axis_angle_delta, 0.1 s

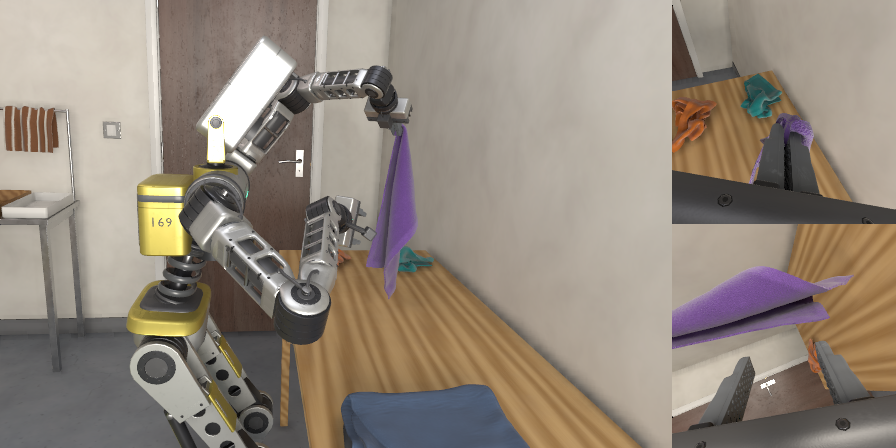R 386 -12 1055, 51 79 -34, -20 -28 -94, 60. L 507 160 1286, 45 69 -57, 84 -54 0, 3. Base. Camera 167 -1209 1363, 13 96 -24, 99 -12 5

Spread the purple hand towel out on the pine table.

right position: -0.1 0.9 0.4; rotation: 0.54 0.80 -0.27 8.3
left position: 0.0 0.0 -0.1; rotation: 0.02 0.06 1.00 0.9; gripper: 0.1
base: 0.0 0.0 0.0
